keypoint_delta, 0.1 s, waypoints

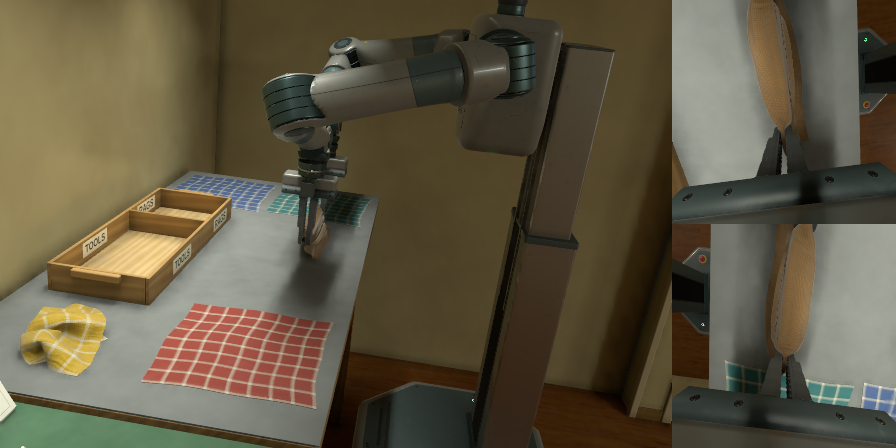R 9 565 1660, 0 100 1, -99 0 14, 8. L -20 566 1452, -1 100 0, 99 1 -14, 8. Base. Camera 604, 3 34 94, 99 -10 0

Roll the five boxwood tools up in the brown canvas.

R502495501496501499496500499 L501495500495501501504501500 B500500500
